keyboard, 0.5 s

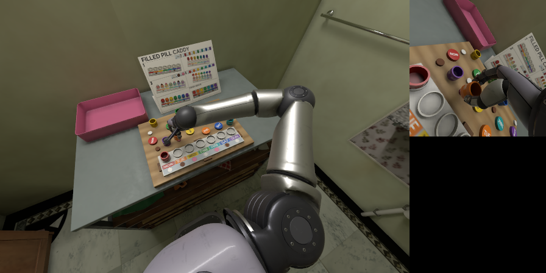R -126 487 355, -1 100 0, -63 0 78, 29, tips 13 16 105, 20 58 106, 5 59 105, -8 34 49. Base. Head -26 55. Camera 591, 0 82 57, 100 0 0

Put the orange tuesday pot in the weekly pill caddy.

> d2 f18 s41 x15 thumb -1 0 0 ring 0 1 -1
